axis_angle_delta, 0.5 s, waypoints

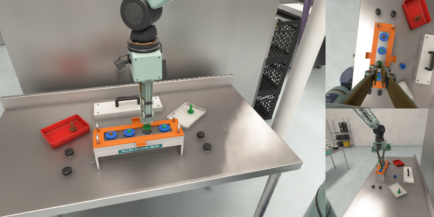R 572 -415 1018, -1 0 -100, -1 -100 0, 10. Base. Camera 674 234 1505, -19 -80 -57, -97 23 1

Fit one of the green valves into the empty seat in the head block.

position: -0.1 0.0 -1.1; rotation: 0.03 -0.93 0.37 0.7; gripper: 0.0
base: 0.0 0.0 0.0
